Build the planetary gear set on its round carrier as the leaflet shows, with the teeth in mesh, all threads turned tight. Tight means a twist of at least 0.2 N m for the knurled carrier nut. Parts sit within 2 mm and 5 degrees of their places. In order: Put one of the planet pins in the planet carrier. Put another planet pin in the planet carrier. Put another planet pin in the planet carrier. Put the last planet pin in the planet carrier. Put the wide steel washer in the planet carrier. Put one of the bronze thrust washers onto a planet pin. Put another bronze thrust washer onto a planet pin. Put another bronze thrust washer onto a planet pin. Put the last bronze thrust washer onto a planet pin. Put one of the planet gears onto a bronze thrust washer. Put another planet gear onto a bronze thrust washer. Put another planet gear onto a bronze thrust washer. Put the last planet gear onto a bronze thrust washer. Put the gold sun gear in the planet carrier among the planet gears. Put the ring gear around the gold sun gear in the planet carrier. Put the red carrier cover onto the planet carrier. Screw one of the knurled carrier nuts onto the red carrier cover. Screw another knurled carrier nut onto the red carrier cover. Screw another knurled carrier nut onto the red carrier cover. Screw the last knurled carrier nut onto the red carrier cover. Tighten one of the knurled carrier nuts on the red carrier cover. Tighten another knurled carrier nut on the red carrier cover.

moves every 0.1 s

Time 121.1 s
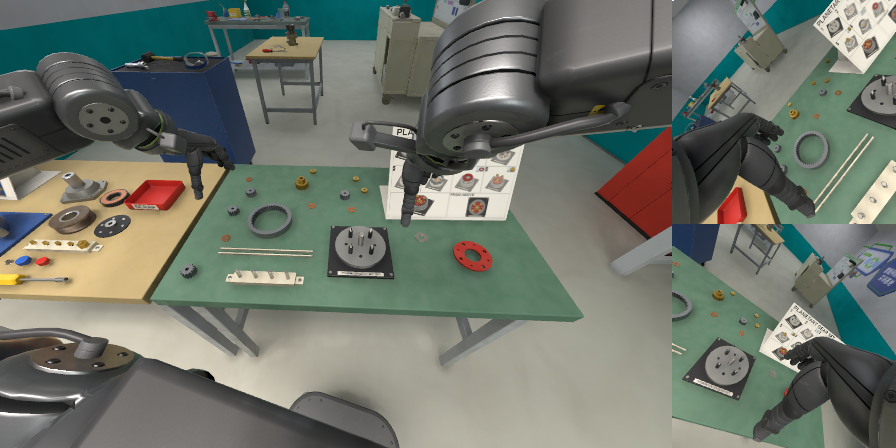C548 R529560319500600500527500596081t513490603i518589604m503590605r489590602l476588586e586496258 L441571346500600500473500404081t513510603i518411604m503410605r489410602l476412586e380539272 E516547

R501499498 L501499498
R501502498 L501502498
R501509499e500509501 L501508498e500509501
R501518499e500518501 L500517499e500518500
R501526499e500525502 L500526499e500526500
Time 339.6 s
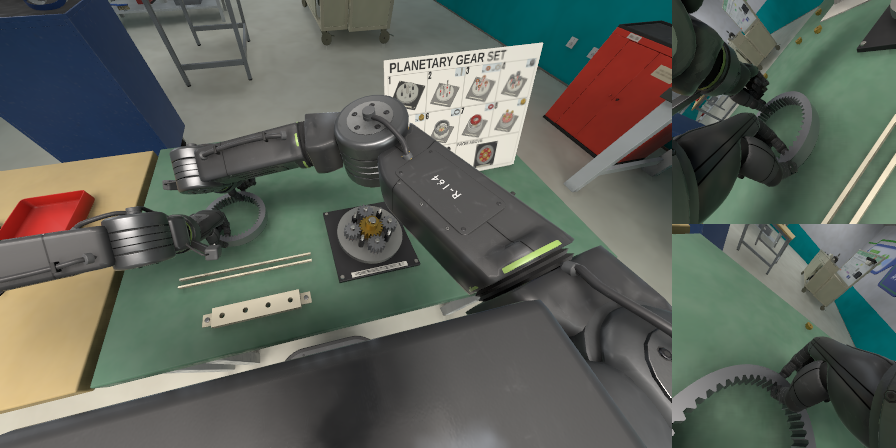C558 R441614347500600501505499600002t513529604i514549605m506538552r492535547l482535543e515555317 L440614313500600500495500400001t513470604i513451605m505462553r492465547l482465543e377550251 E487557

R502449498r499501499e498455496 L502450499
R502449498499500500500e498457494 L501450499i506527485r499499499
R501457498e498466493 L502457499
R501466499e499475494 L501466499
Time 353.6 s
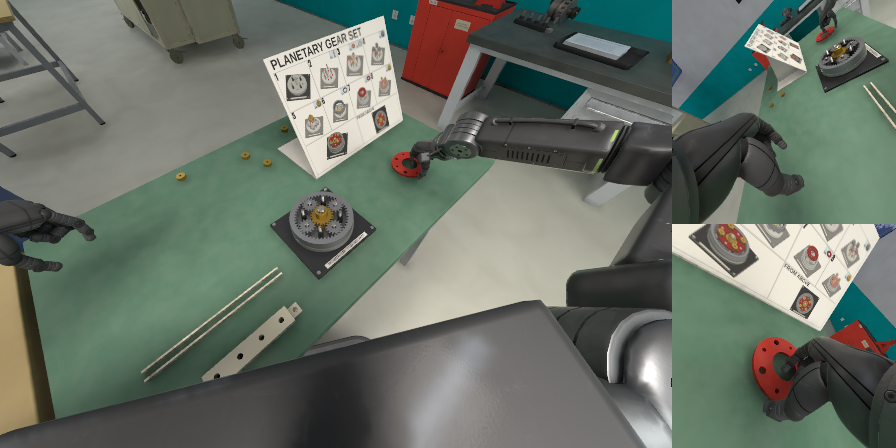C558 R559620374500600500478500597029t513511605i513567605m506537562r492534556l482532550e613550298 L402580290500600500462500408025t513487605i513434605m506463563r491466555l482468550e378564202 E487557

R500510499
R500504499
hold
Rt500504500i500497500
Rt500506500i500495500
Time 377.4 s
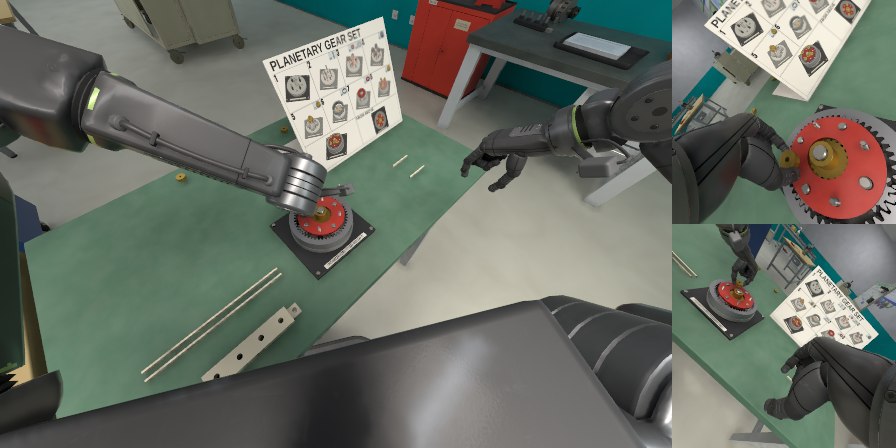C558 R568580327500600500426499567025t512513605i512566606m505536562r491533555l482533550e628563257 L482605328500600500534500406010t512477604i514444605m505464557r492467551l483467546e427521294 E487557

L500500499500546499500r499500498l500500498
L499500499500557500500e459499481
L499500499500561500500m500500498r500500498l500499498
L500500499500562500500
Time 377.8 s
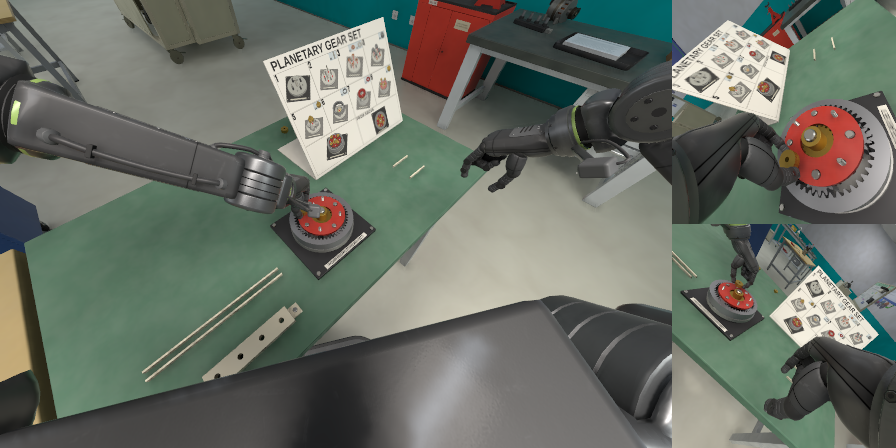C558 R568581327500600500426499567025t512513605i512566606m505536562r491533555l482533550e628563257 L483605328499600499468499405010t513477605i514444605m505464554r492467549l482467544e415521288 E487557

L500500498499557499500e481493484
L500499498500546498500m500499499r500499499l500499499
L500499499500535498500
L500499500501528499500e505493499
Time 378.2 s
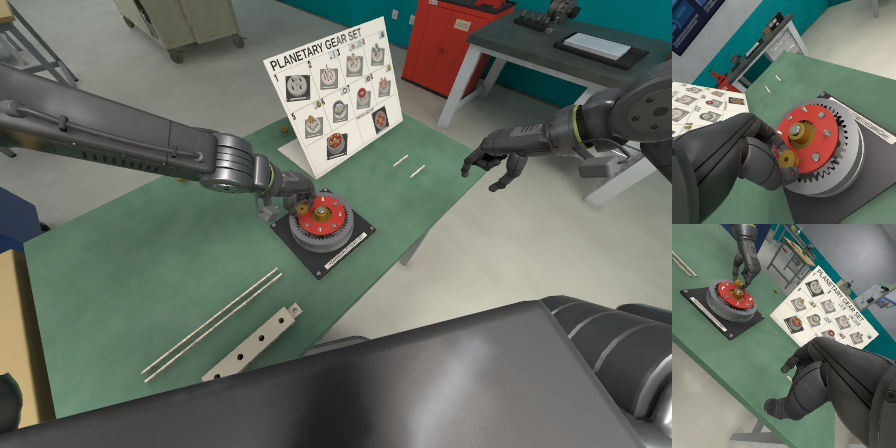C558 R568580326500600500426500567025t512513605i512566606m505536562r491533555l482533550e628563256 L483605327499600499423499436010t512476604i513444605m505463553r492466548l482466543e413516284 E488557

L501499500501525499500e483522503
L501499499500530500500i501512496r499499499l500499499e461560506
L500500499499541500500
L499500498499551500500
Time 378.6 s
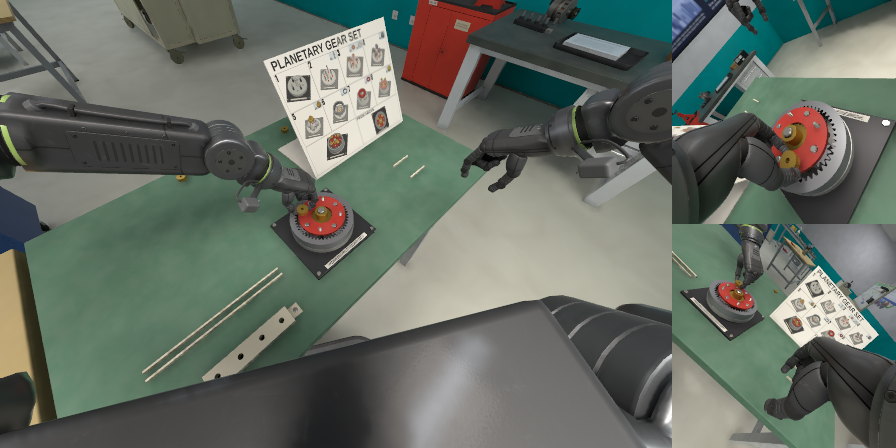C558 R568580327500600500426500567025t512513605i512566606m505536562r491533555l482533550e628563257 L483605328498600500404498471011t513478605i513445605m505463553r491465547l482465542e404530285 E487557

L499499498499558499500
L500499497499561498500e515546520
L500499497499562498500t499484495r500499500e529527524
L500499497499554499500
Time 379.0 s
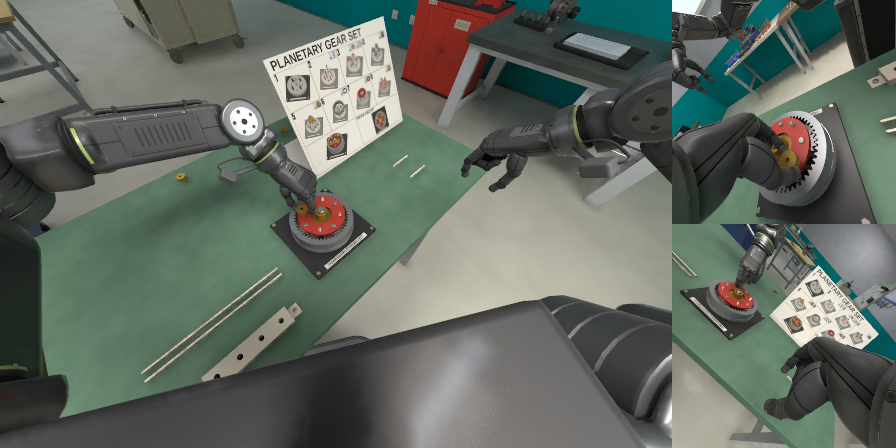C558 R568580326500600500426500567025t512513605i512566606m505536562r491533555l482533550e628564256 L483605327500600500409499542011t513477605i513445605m505463553r491465547l482465542e406547291 E487557

L500499498499535499500
L500499498500509500500t499491497i501507498
L500499498500478501500t500498500i500501500e488493492
L500499498500455501500t500501500i500499500
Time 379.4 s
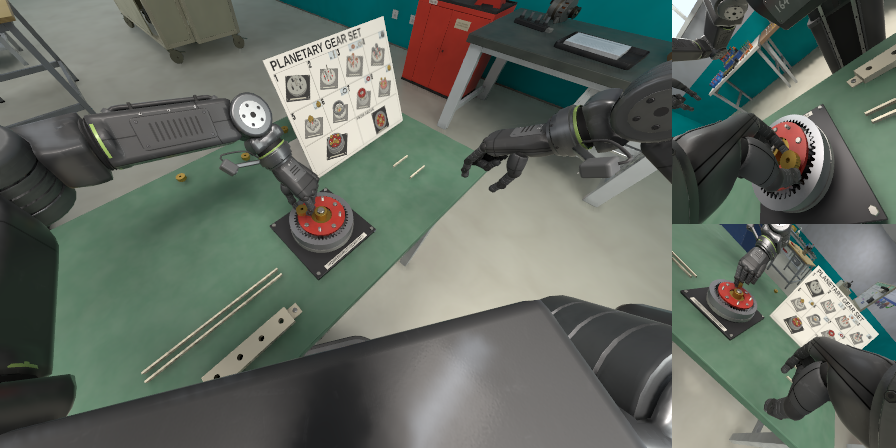C558 R568580326500600500426500567025t512513605i512566606m505536562r491533555l482533550e628563256 L483604327499600500411499545013t512479605i513445605m505463553r491464547l482465542e410548293 E487557

L499499498500443500500t501501500i500498500r500501500e471475477
L499499499500441499500t502501500i500497500
L499499498500442499500e493450482
L500499498500447499500i500499500
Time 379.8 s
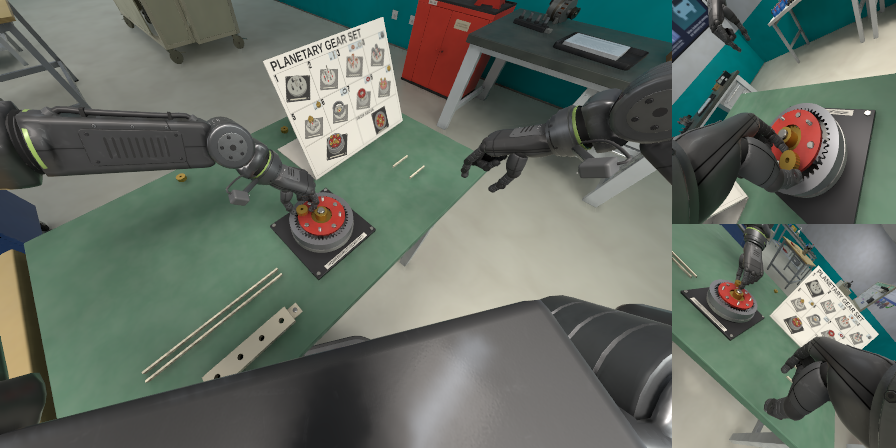C558 R568581326500600500426500567025t512513605i512566606m505536562r491533555l482533550e628564256 L483605328499600500403499476016t513481605i513442605m505463553r491465547l482465542e403537287 E487557

L500498498501458499500i500501500e532428491
L500498499501471499500e545432494
L498498499501479500500e550442494
L498500498499482500500
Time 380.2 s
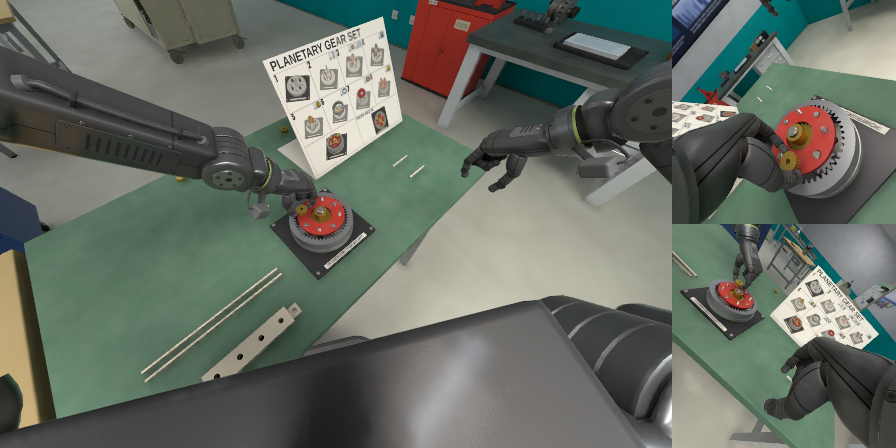C558 R568581327500600500426500567025t512513605i512566606m505536562r491533555l482533550e628563257 L483605328499600500418500443016t514481605i513443605m505463553r491465547l482465542e415513284 E487557

L499500497499482500500
L499500498500482499500t500501499i500499500m500501502r500500502l500501501
L498499500501478500500m500501504r500501503l500500502
L498499500501466500500t499501500l500500502
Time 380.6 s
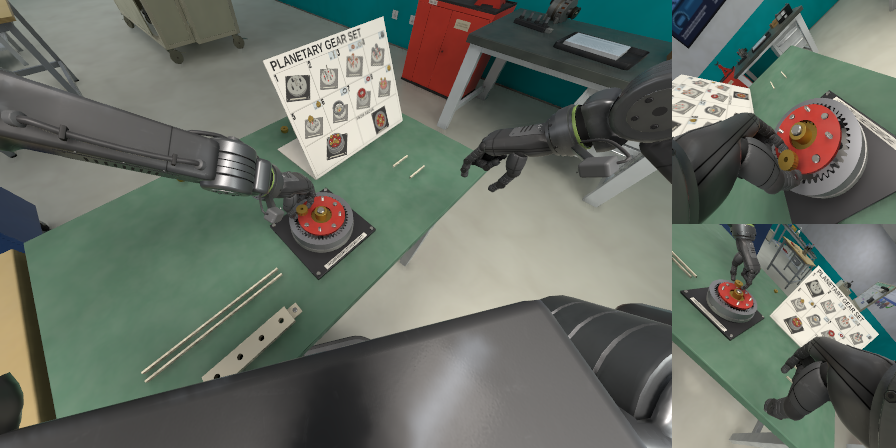C558 R568580327500600500426500567025t512513605i512566606m505536562r491533555l482533550e628563257 L483605327499600499434499425016t514482604i513441605m505464556r492466549l481465544e412517284 E487557

L500499500500452500500l500500502e500521513
L500498500501443500500r500500501
L500498500501439500500t500496500i500498501m500500506r500500506l501502506e533505521
L499499499501439500500t500494500l501502505
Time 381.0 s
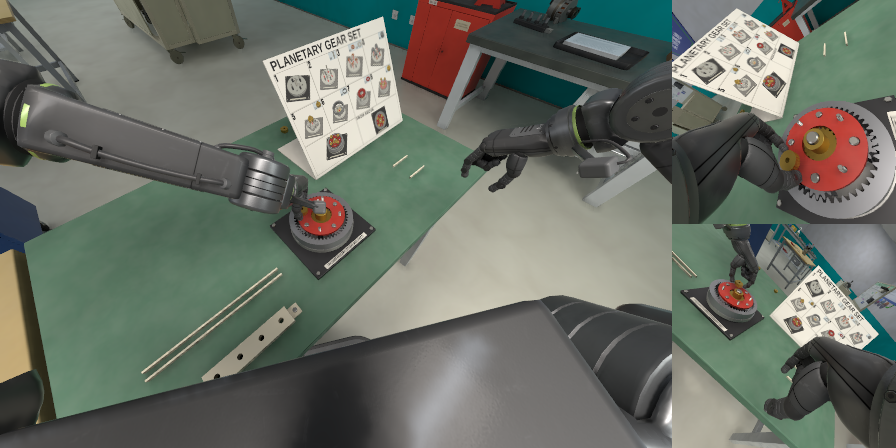C558 R568580327500600500426500567025t512513605i512566606m505536562r491533555l482533550e628563257 L483604328500600499496499400016t513481605i513440605m505464559r492466553l482466548e415522289 E487557

L499500498501443501500e547496519
L499500498501461501500t500499500i500501500r500500501
Lt501495499i501506499m500499500
Lt501490497i501512497m500500498r500500498l500500498
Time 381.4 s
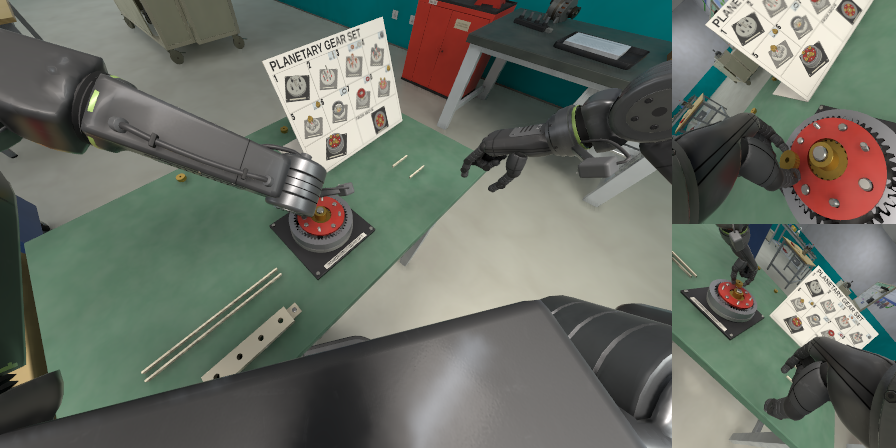C558 R568581327500600500426499567025t512513605i512566606m505536562r491533555l482533550e628563257 L482605328500600500538500408013t512478605i513442605m505464562r492466555l482467550e426522294 E487557

Lt502485496i502515496m500500497r500500497
Ll501500498
L499499499500505500500t501485496i501512497m500500497r500500498l501499498
L500499499500523500500r500500498e485496493
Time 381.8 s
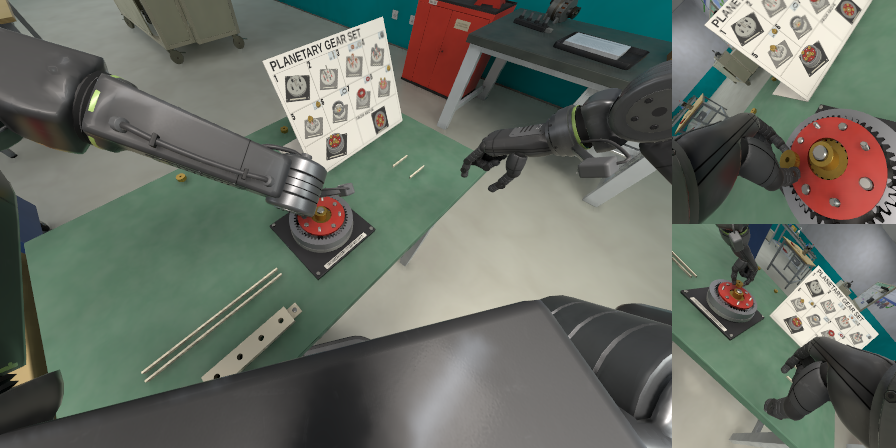C558 R568581327500600500426499567025t512513605i512566606m505536562r491533555l482533550e628563257 L482605328500600500535500406011t513477604i513444605m505464559r492466552l483467547e427522294 E487557

L500500499499542500500m500500497r500500498l500500498
L499500499500555500500r500500498l500500498e460498481
L498499499500560500500
L499499499500562499500m500500497r500500498l500500498e468495479
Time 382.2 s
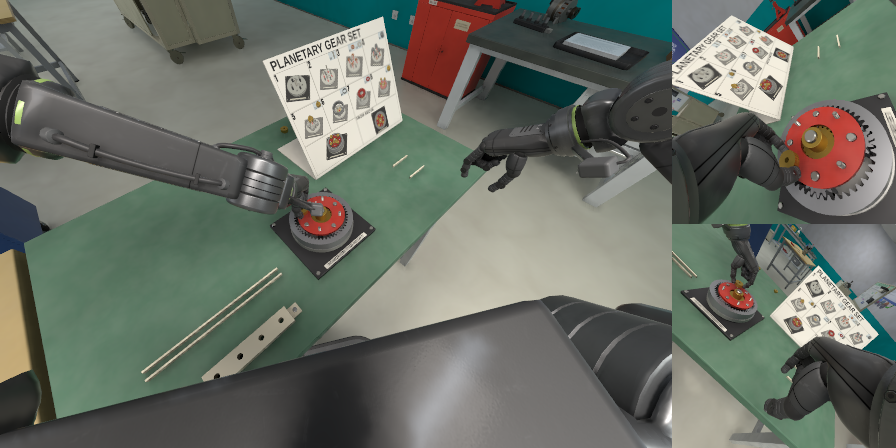C558 R568580327500600500426499567025t512513605i512566606m505536562r491533555l482533550e628563257 L483605328499600499472499404010t514477604i512444605m505464556r492466550l482466545e416521289 E487557

L499500498500560499500e478495483
L499499499500550499500e493488489
L499499499500539499500t498486495i502513496m500499499r500499498l500499499
L500499500501531499500e507490498
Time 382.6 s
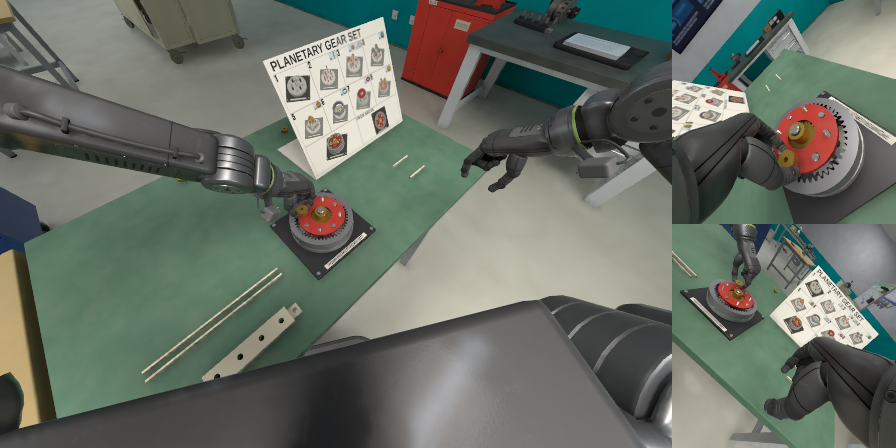C558 R568581327500600500426499567025t512513605i512566606m505536562r491533555l482533550e628564256 L483605327499600499424498436010t513476604i512443605m505463554r492466548l482466544e412517284 E488557

L500499501501528499500
L500499500501533499500
L499499499500543499500
L499499499499551499500e477571511
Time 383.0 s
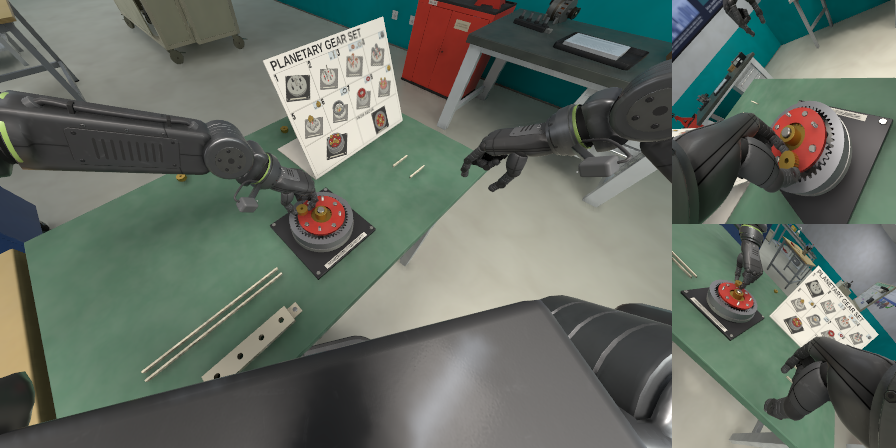C558 R568580327500600500426499567025t512513605i512566606m505536562r491533555l482533550e628563257 L483605328498600501404498474011t513478604i513445605m505463553r492466548l482466543e405529285 E487557

L499499499499557499500
L500499499499560498500e516542521
L500499499499562498500
L500498499499553498500
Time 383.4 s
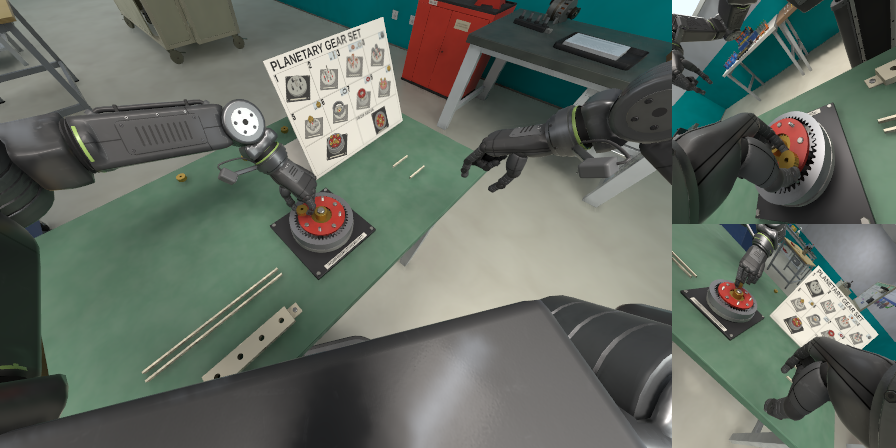C558 R568581327500600500426499567025t512513605i512566606m505536562r491533555l482533550e628563257 L483605327499600500410499544011t513477604i513445605m505463553r492466548l482466543e407546292 E487557

L501498499499533499500
L501499499500505500500t499492498i501507498r500499500
L501499499500475501500t500499500i500501500r500500499e485492490
L500499499500453501500t500501500i500499500r500501500
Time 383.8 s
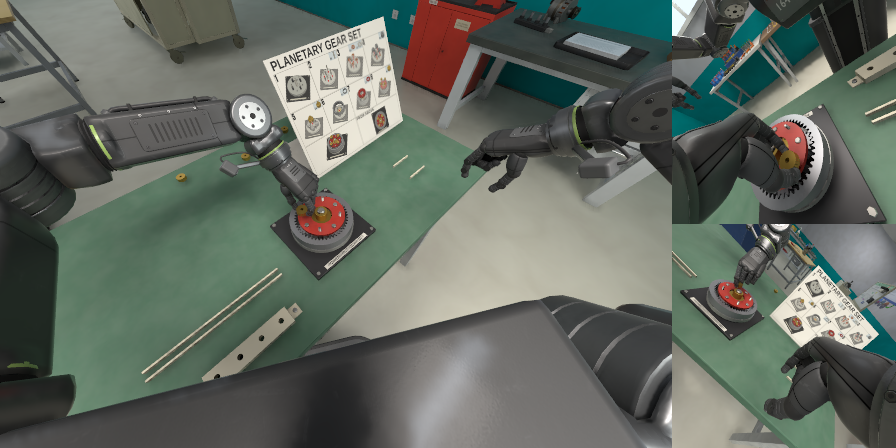C558 R568581326500600500426499567025t512513605i512566606m505536562r491533555l482533550e628564256 L483605327499600500410499544013t513479604i513444605m505463553r492465547l482466543e410549293 E487557

L499499499500442500500t500501500i500498500r500501500e472473477
L499499499500441499500
L500498499501443499500e495447482
L501498499501448499500
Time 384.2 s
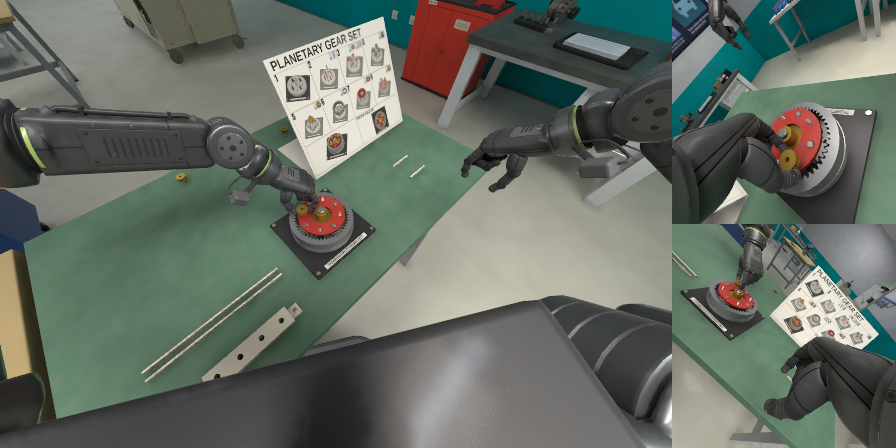C558 R568580326500600500426500567025t512513605i512566606m505536562r491533555l482533550e628564256 L483605328498600500403498475015t513480604i513442605m505463553r492466548l482466543e403536286 E487557

L500498498501461498500e531431492
L500498498500474499500
L499499499501482500500e544449495
L498499500501485500500t501498499e545458495
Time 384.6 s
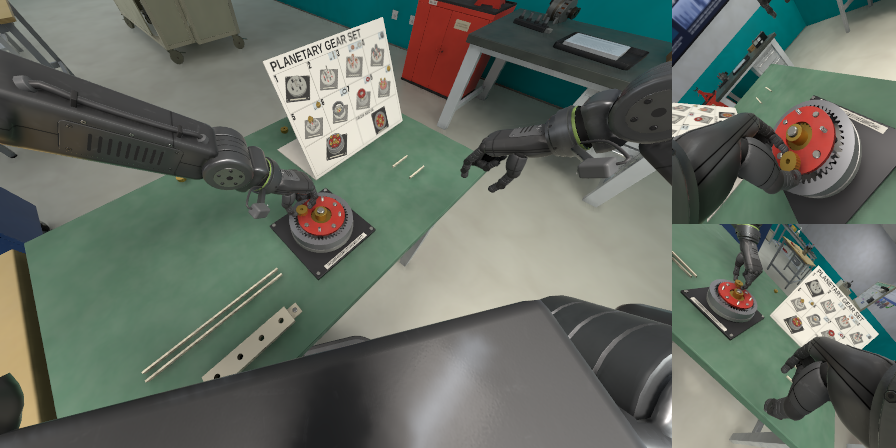C558 R568581327500600500426500567025t512513605i512566606m505536562r491533555l482533550e628563256 L483605328500600500417500444016t513481604i513442605m505463553r492466548l482466543e414515284 E487557

L499500497500486500500e522480497
L499499497499486500500
L499499498499486500500t500498500
L498499500500486500500t500498500
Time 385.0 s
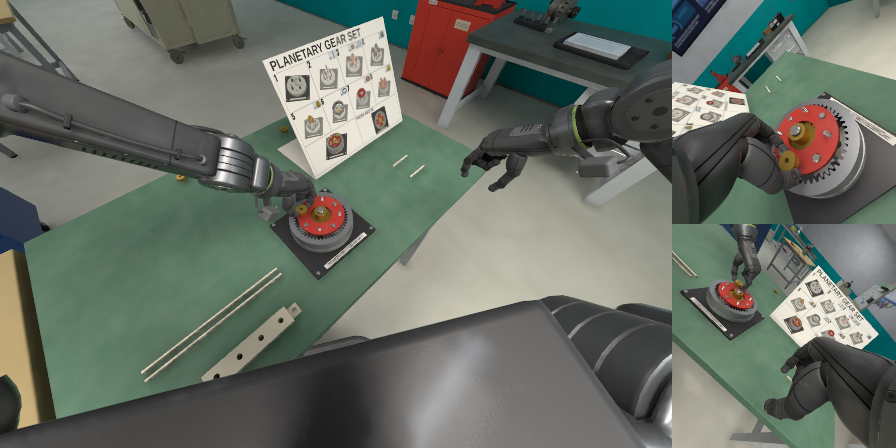C558 R568580327500600500426500567025t512513605i512566606m505536562r491533555l482533550e628563257 L483605327500600499427499431014t513480604i513442605m505463553r492466548l482466543e417512283 E487557

L499500499500477500500t500499500
L500500499500462500500
L499499500501448500500i500501500e501523515
L499499500501441500500
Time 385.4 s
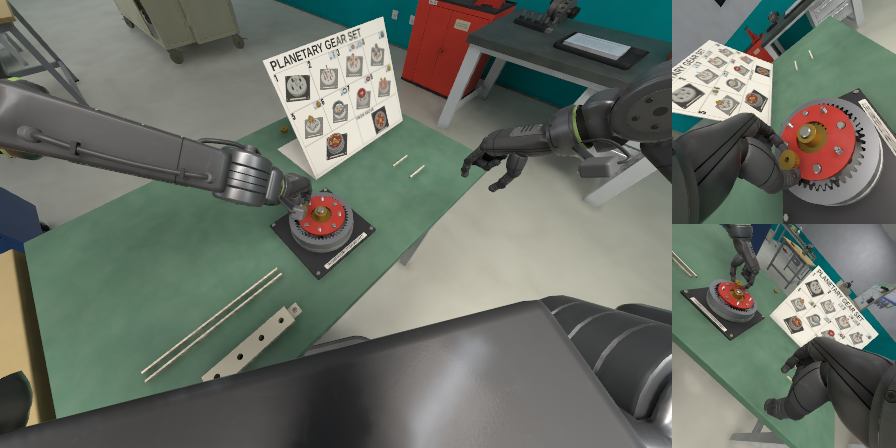C558 R568580327500600500426499567025t512513605i512566606m505536562r491533555l482533550e628563257 L483605328500600499467499406014t513479604i513442605m505463553r492466548l482466543e412520286 E487557

L499499499501439500500t499497501i500498501m500501509r500500508l500502507e536504521
L500499499501439500500t499501501i500499501e546499521
L499499498501450501500t500495499i501505499m500500507r500500506l500501505e544494515
L500499498501470501500t502489497i502512497m500499499r500499499l500499499
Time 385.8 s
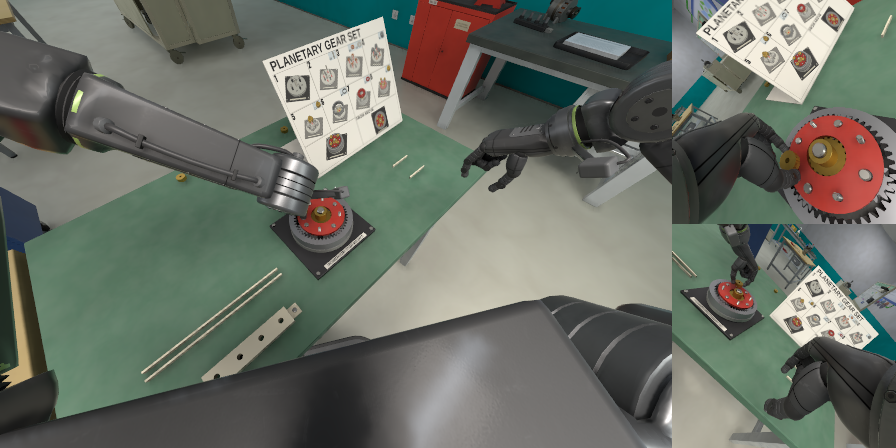C558 R568581327500600500426499567025t512513605i512566606m505536562r491533555l482533550e628563256 L482605328501600500533499406013t512479604i513443605m505464562r492466555l482467549e425521293 E487557

Lt502486496i502514496m500500497r500500497l501499498
hold
L499500499500499501500t502486496i501513496m500500497r500500498l501499498
Lr500500498
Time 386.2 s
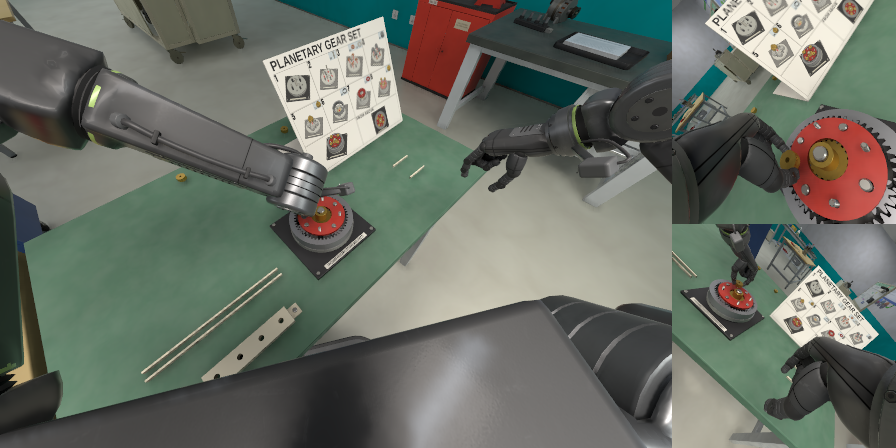C558 R568580326500600500426500567025t512513605i512566606m505536562r491533555l482533550e628563257 L483605328500600500539500408011t512477604i513445605m505463558r492466552l483466547e428520294 E487557

Lm500500497r500500498l500500498
Lr500500498l500500498
L499499499500511500500m500500498r500500498
L499499499500531499500e476498490
